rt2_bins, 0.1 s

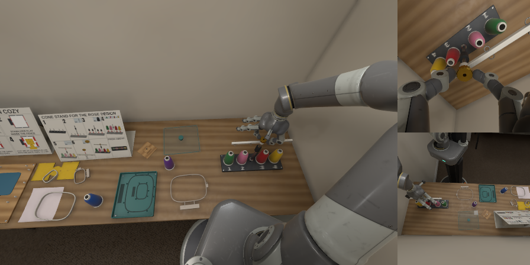R 519 90 270, 0 0 -100, 17 99 0, 29, tips 0 -26 176, 30 125 157, 0 26 178, -30 124 157. Base. Head 26 57. Camera 3 187 981, 49 24 -84, 44 -90 0

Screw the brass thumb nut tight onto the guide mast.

0 128 128 128 128 128 101 241 128 135 124 128 127 129 128 118 122 128 124 131 128 128 128 128 128
